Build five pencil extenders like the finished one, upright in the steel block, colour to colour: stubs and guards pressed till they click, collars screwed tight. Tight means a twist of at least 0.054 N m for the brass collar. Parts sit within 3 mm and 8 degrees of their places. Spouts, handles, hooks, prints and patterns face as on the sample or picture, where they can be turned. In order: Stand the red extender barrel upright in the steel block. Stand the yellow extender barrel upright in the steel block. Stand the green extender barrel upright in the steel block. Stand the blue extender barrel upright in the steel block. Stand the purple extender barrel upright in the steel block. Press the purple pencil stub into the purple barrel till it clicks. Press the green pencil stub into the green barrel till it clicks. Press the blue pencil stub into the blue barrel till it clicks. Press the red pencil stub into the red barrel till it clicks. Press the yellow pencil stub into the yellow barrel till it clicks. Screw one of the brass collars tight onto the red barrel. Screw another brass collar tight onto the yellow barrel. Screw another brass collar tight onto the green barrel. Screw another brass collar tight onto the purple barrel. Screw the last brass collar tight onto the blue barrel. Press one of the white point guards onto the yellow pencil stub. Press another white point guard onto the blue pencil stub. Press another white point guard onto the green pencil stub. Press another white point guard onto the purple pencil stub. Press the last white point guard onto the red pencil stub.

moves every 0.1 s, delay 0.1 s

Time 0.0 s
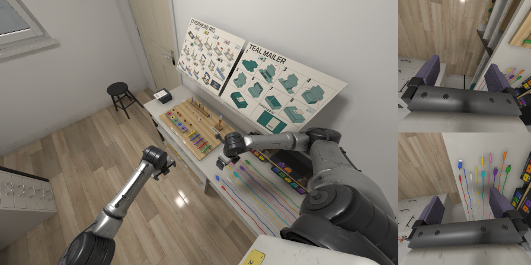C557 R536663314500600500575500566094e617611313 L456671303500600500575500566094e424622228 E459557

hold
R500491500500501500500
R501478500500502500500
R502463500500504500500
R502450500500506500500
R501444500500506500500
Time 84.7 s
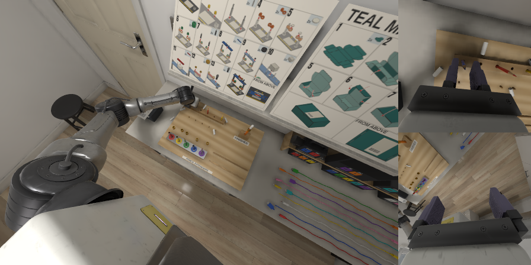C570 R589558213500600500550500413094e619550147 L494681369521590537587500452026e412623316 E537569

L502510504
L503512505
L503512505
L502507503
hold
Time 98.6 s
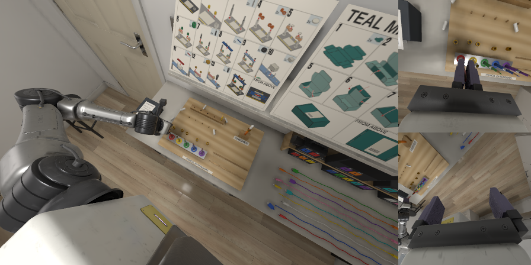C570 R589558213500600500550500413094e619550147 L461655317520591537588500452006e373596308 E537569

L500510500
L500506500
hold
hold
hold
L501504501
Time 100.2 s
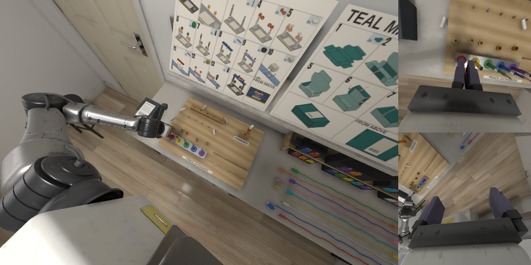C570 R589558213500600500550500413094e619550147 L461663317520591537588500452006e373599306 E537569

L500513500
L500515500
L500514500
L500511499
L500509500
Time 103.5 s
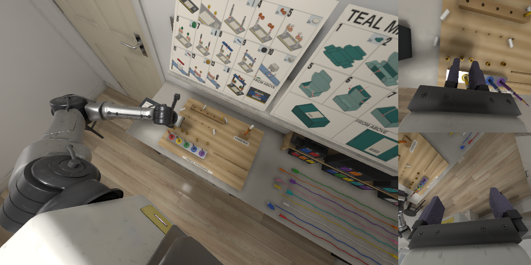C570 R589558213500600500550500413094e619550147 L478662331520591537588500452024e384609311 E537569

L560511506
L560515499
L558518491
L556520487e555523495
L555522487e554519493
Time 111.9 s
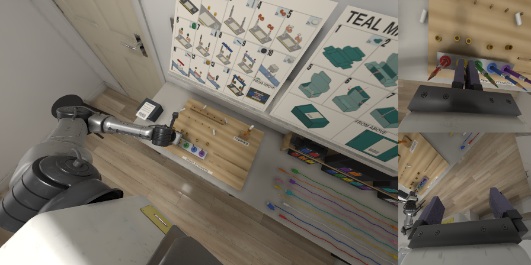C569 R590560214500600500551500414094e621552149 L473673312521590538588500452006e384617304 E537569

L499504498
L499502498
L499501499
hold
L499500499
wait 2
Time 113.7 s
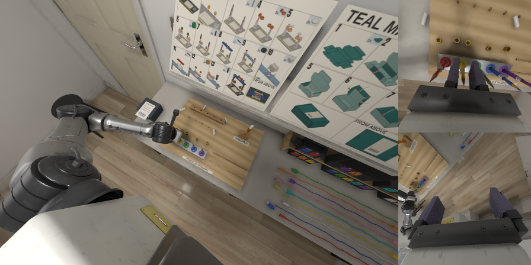C570 R589558213500600500550500413094e619550147 L474669314520591537588500452022e384615306 E537569

L510487531490478495500
L506497538485467493510
L501509543483460493500
L491522538483455495500e509510499
L480532526483454496500
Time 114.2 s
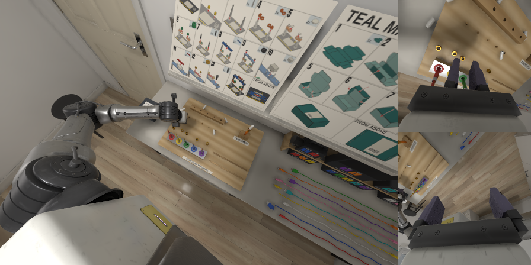C570 R589558213500600500550500413094e619550147 L478665332514596526599486496026e390617309 E537569

L470536510485454498500
L465537494486454501500
L468534486489458502500
L475528485491466503500
L484523490494477502500
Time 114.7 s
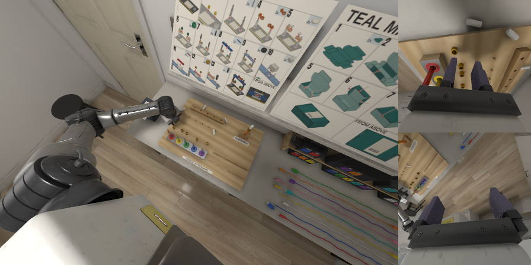C570 R589558213500600500550500413094e619550147 L463684336503600505566494575032e387623302 E537569

L494521496498489501500
L499516499
hold
hold
hold
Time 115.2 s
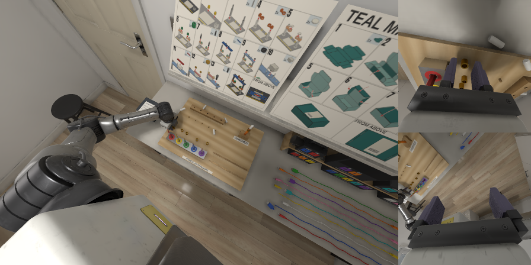C570 R589558213500600500550500413094e619550147 L459693333500600500548500588032e387627298 E537569

L500500500
L500501500
L500505501
L500509502
L501512501e504503501
L500513500
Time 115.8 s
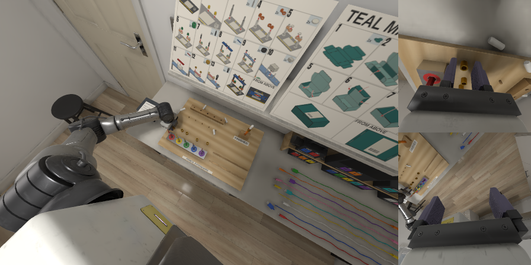C570 R589558213500600500550500413094e619550147 L459695334500600500548500588032e388628297 E537569

L500508500
hold
hold
L500500500500500501468
L500500500
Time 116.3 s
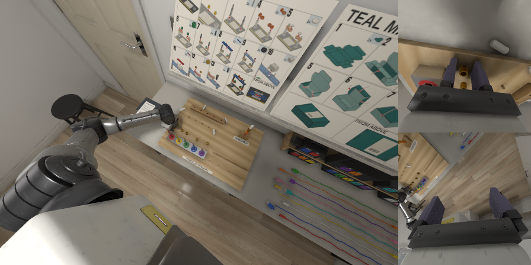C570 R589558213500600500550500413094e619550147 L459698334500600500548500588032e389629297 E537569

hold
hold
hold
hold
hold
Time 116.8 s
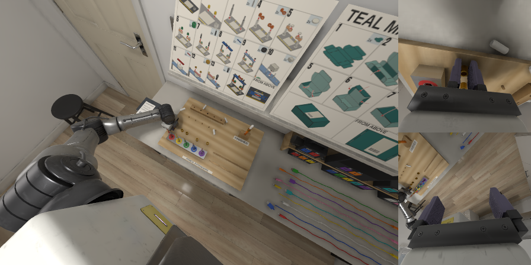C570 R589558213500600500550500413094e619550147 L459698334500600500548500588016e389629298 E537569

hold
L500494500
L500487500
L500478501
L500470500500502500500
L500462499500514500500
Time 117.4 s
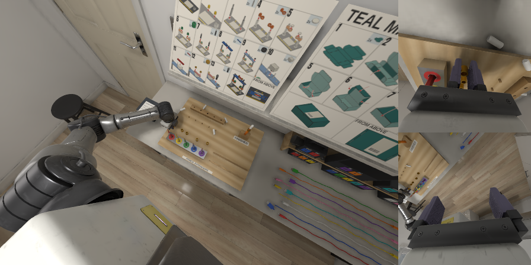C570 R589558213500600500550500413094e619550147 L459691334500600500549500587016e388627299 E537569

L500455497500528500500
L500448492499537500500
L500445485499541500500
L500448476500542500500
L501457470500540500500
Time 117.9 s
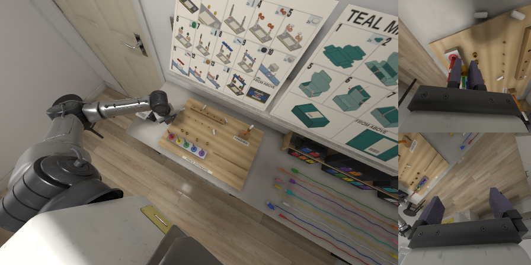C570 R589558213500600500550500413094e619550147 L459664329500600501589499545016e381612306 E537569

L501475470499532500500
L501493476499523500500
L501506485500513501500
L500511495
L500509499
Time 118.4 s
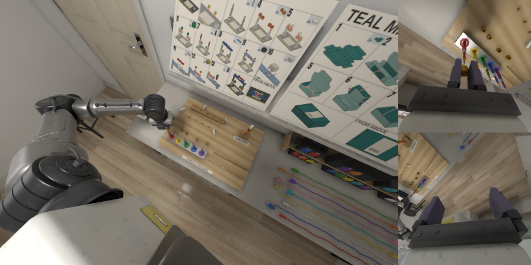C570 R589558213500600500550500413094e619550147 L459657317500600501600500501016e378605308 E537569

L500505500
hold
hold
L500500501
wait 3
L501503500
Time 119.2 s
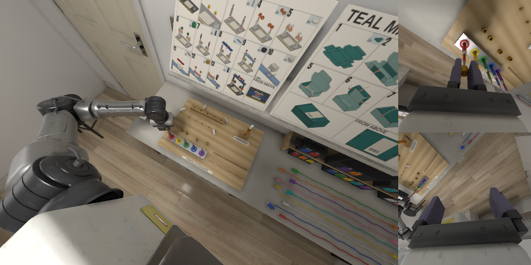C570 R589558213500600500550500413094e619550147 L459659317500600501600500502016e379607307 E537569

L501506499
L501512499502500500500
L500517499505500500500
L500520499508500500500
L500519498509500500500
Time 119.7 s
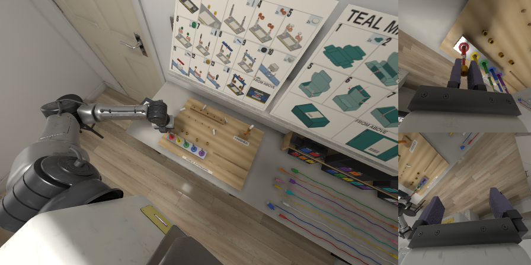C570 R589558213500600500550500413094e619550147 L460665317499600506600500502016e379609306 E537569

L500515498507500500500
L500510499504500500500
L500505500
hold
hold
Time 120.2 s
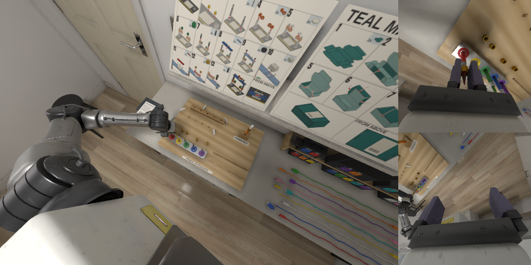C570 R589558213500600500550500413094e619550147 L460671316499599515600500502016e379613303 E537569

hold
L500500500500498500500
L499501500500492500500
L499503500500491500500
L499505501
L500505501499499500500
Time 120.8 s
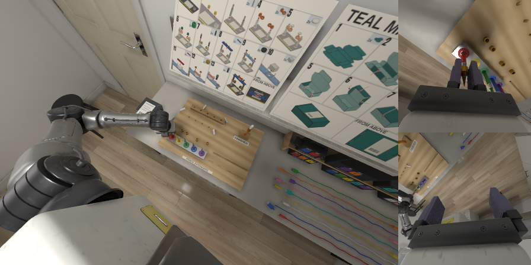C570 R589558213500600500550500413094e619550147 L459672316498599515599500510016e380614303 E537569

L500505501493500499500
L501504501488500498500
L500504502489500498500
L500505500
L500504499
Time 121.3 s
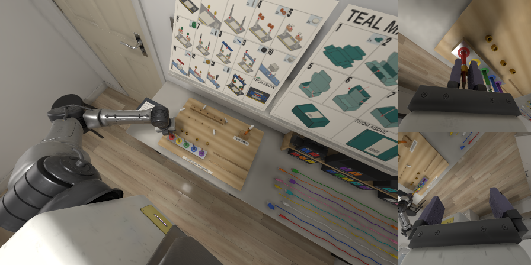C570 R589558213500600500550500413094e619550147 L459674317500600502599500511016e380614303 E537569

hold
L500500500
hold
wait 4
L502501500500524500500
L503501500500547500500
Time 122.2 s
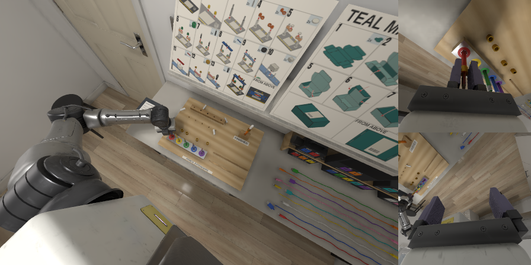C570 R589558213500600500550500413094e619550147 L459675317500600501600500507016e380614303 E537569

L504501499500556500500
L504501498500556500500
L503501498500556500500
L503501497500557500500
L502501497500556499500
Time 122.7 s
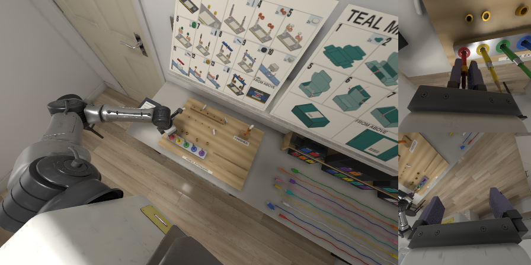C570 R589558213500600500550500413094e619550147 L461675316500600500555500417016e382610308 E537569

L501501496500556499500
L501501496501557499500
L500501496501557500500
L499501496500557500500
L499501497500556500500
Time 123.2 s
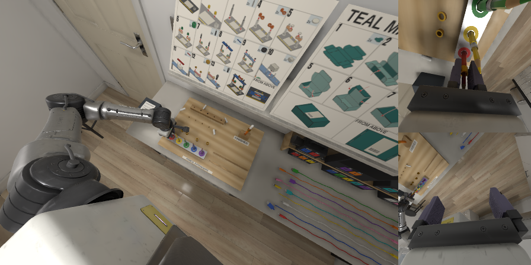C570 R589558213500600500550500413094e619550147 L461675314501600500453500412016e383606311 E537569

L498501497500556499500
L498501498500557499500
L497501498500557499500
L497501499500557500500
L497501500500556500500
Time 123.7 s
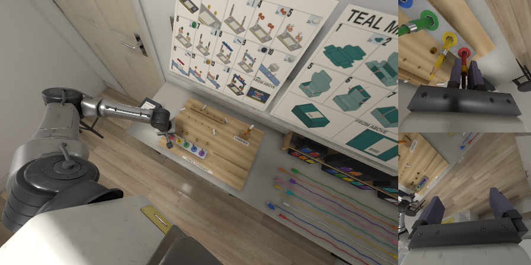C570 R589558213500600500550500413094e619550147 L460675313500600499400500498016e383602313 E537569

L497501501500556499500
L497501501500557499500
L498501502500557499500
L499501503500556500500
L499501503500552500510
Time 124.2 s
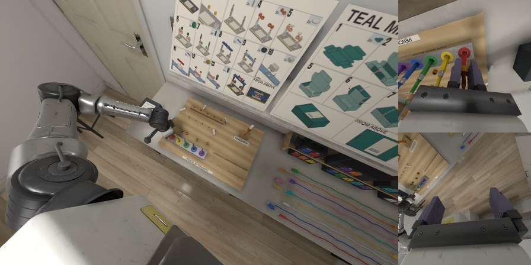C570 R589558213500600500550500413094e619550147 L458675314499600500450500587016e383598315 E537569

L500501501500533500509
L500501500500512499500
hold
hold
hold
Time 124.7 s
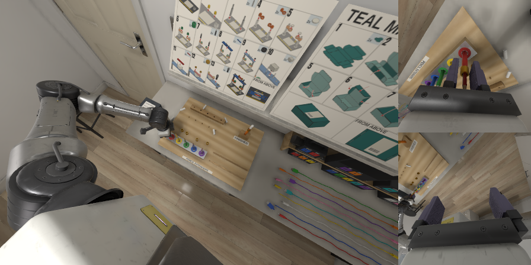C570 R589558213500600500550500413094e619550147 L458675314500600500488500599025e383597316 E537569

hold
hold
L504500501500476500500
L507499501500453500500
L506499501500445500500
L502500501500445500500
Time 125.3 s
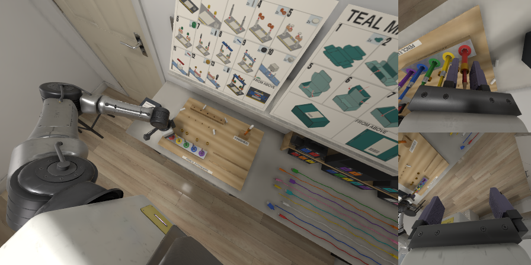C570 R589558213500600500550500413094e619550147 L460675314500600500446500584025e383598316 E537569

L500500500500444500500
L500500500500444500500
L500500500500445500500e499503498
L500500500500444500500
L500500500500444500500
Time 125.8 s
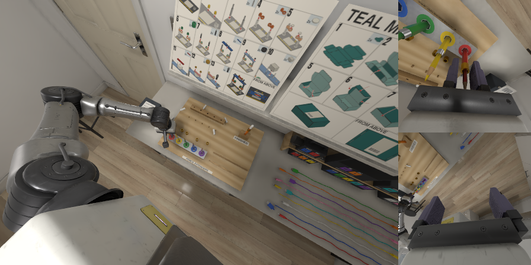C570 R589558213500600500550500413094e619550147 L460675315500600500400500495025e383601314 E537569

L500500499500444500500
L500500500500444500500
L500500500500445500500
L500500500500445500500
L500500500499445500500
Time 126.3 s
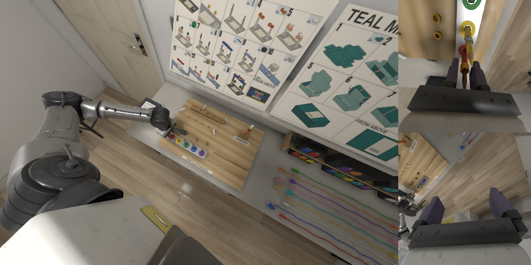C570 R589558213500600500550500413094e619550147 L460675315500600500455500411025e382604312 E537569

L500500500499445500500
L500501500500444500500
L500501500500444500500
L500500500500445500500
L500500500500445501500
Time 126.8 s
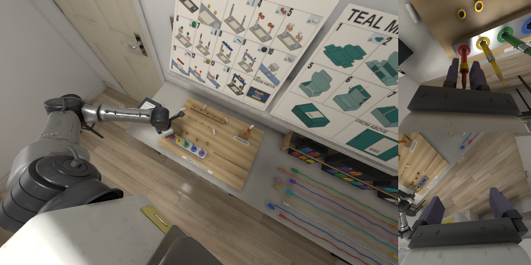C570 R589558213500600500550500413094e619550147 L460675315501600500555500417025e381608308 E537569

L500500499500444500500
L500500500500444500500e499507493
L500500500500444500500
L501500501500445500500
L500500500500444500500
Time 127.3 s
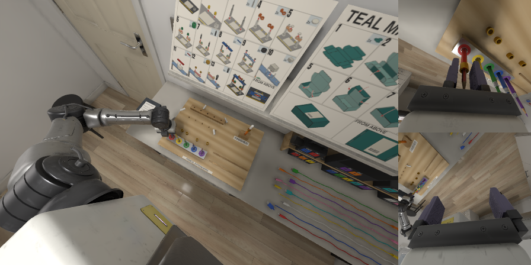C570 R589558213500600500550500413094e619550147 L460675315500600500600500507025e380613304 E537569

L500500500500445500500
L500500500500445500500
L500500500500444500500
L500500500500448500475e501515486
L500501499500468500500
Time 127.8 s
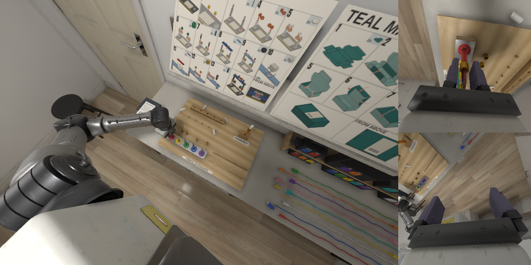C570 R589558213500600500550500413094e619550147 L460675315500600500544500590025e380622296 E537569

L500500500500489500500
hold
hold
hold
hold
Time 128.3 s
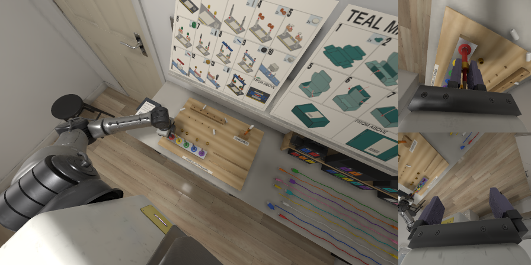C570 R589558213500600500550500413094e619550147 L460675315500600500527500596015e381624294 E537569

hold
L500500500500525500500
L500500500500550500500
L500500500500558500500
L500500500500559500500
L500500500500560500500
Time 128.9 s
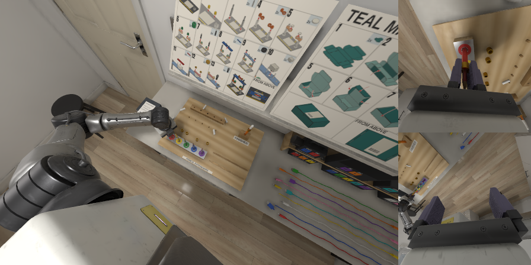C570 R589558213500600500550500413094e619550147 L460675315500600500582500557015e380619299 E537569

L500500500500560499500
L500500501500559499500
L501500500500559500500
L501500500500560500500
L501500500500559499500
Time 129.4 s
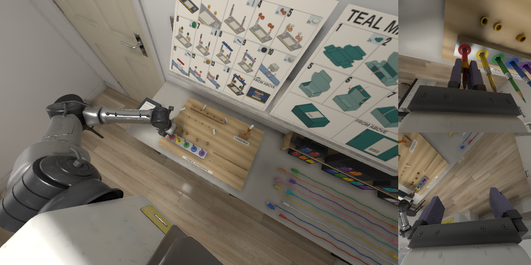C570 R589558213500600500550500413094e619550147 L460675315499600500587500450015e381611306 E537569

L501500500500559499500
L501500500500560499500
L501500500500560499500
L501500500500559499500
L501500500500559500500
